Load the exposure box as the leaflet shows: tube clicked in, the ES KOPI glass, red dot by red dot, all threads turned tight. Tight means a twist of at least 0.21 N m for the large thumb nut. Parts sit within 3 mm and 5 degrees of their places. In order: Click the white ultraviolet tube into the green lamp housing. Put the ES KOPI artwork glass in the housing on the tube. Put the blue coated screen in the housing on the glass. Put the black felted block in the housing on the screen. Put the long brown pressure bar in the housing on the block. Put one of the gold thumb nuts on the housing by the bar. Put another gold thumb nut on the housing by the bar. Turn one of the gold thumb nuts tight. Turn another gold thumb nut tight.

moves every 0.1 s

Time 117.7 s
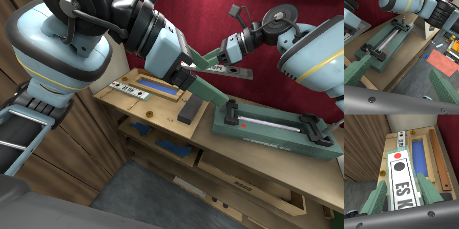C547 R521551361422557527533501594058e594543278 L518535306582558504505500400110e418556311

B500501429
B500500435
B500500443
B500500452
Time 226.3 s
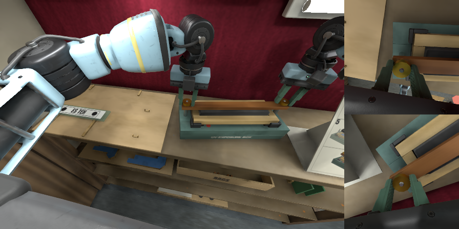C547 R597576338501600501407500536030e615536264 L512578337500600499598500481031e439533314

R499500500500523500500 L500500500500522500500
R499500500500541500500e500497499 L500500500500540500500
R499500500500551500500 L500500500500549500500
R499500500500553500500 L500500500500551500500
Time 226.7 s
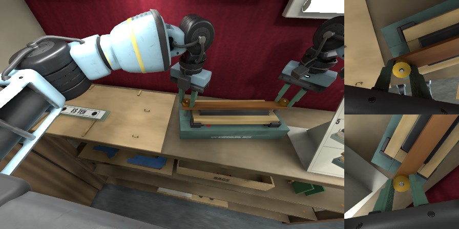C547 R597576338501600500438500578029e614536264 L511578337499600499577500436031e439533314

R499500500501553500500 L500500500500552499500
R499500500501554500500 L500499500499552499500
R499500500501554500500 L500500500499552499500
R499500500501553499500 L500500500499552499500
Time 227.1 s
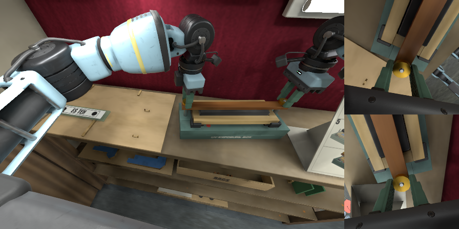C547 R597576338500600500514500599029e614536264 L511578337499600499509499400031e439534314

R499500501501553499500 L500499500499552500500
R499500501501554500500 L500499499499551500500
R499500501501553500500e501497498 L500499499499549500500
R499500501501550499500 L500499499499545500500
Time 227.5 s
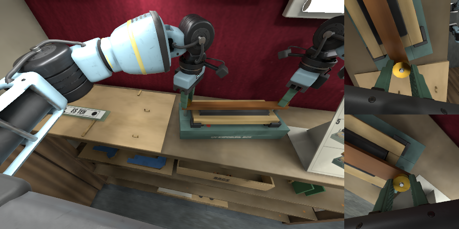C547 R597576337500600500581500559029e614536264 L511578337500600500438500422031e439535314

R499500501501544499500 L500499499499539500500
R499500501501537499500 L500499499499535500500
R500500501502534499500 L500499499498533500500
R500500501502532499500 L500499499498531500500
